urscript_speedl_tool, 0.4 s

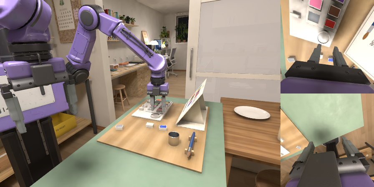R -209 141 299, 0 100 0, -68 0 -73, 94. L 72 297 665, 0 100 0, 95 0 -30, 40. Base. Camera 371, -2 31 95, 100 5 0

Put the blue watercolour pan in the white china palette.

speedl(in_tool([0.000, 0.000, 0.000, 0.00, 0.00, 0.00]), a=5) # right
rq_move(0) # right
speedl(in_tool([-0.151, 0.064, 0.040, 0.01, -0.01, -0.20]), a=5) # left
rq_move(146) # left
set_base([0.000, 0.000, 0.000])
